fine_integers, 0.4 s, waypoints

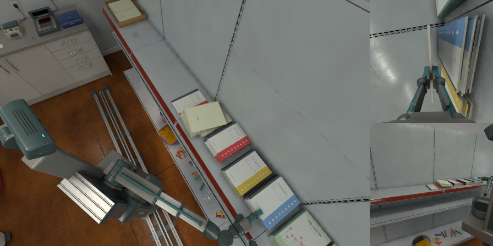R 312 -795 107, 90 -44 -7, -2 13 -99, 4. Base. Camera 93 -460 1115, 39 25 -89, 55 -83 1
31181,-79497,10727,-8989,16264,-14156,419,0,0,0

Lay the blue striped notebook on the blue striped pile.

31514,-80223,6740,-8828,15998,-14316,0,3,9,0
